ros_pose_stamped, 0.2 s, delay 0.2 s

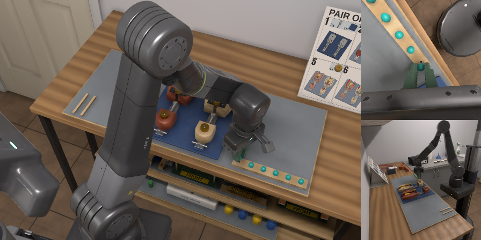R 367 -269 52, 0 0 -100, -81 59 0, 14. Base. Camera -282 -285 993, 60 18 -78, 28 -96 0
pose: {position: {x: 0.3673, y: -0.2686, z: 0.0523}, orientation: {x: -0.455, y: 0.890, z: 0.002, w: 0.001}}
gripper: {position: 0.0135}
base: {forward: 0.0000, left: 0.0000, turn_left: 0.000}

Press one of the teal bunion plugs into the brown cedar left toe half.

pose: {position: {x: 0.4164, y: -0.2058, z: 0.1026}, orientation: {x: -0.399, y: 0.917, z: 0.001, w: 0.000}}
gripper: {position: 0.0004}
